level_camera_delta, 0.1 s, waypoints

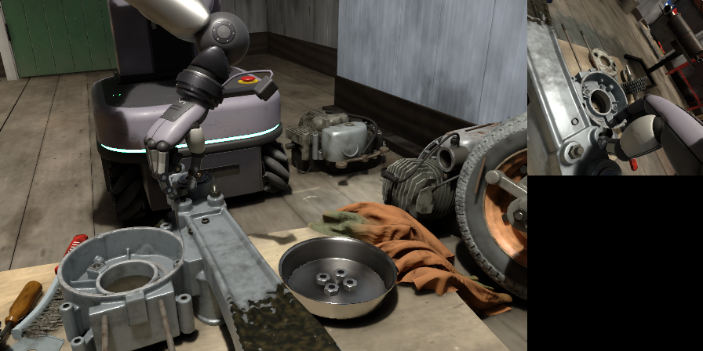R -116 248 554, 1 100 0, -73 0 -69, 8, tips 13 24 104, 13 54 105, 6 36 60, -8 33 55. Camera 465, -1 39 92, 100 4 0

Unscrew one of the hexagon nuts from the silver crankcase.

R500500501501552501499t500500500i500500500m500500501r500500500
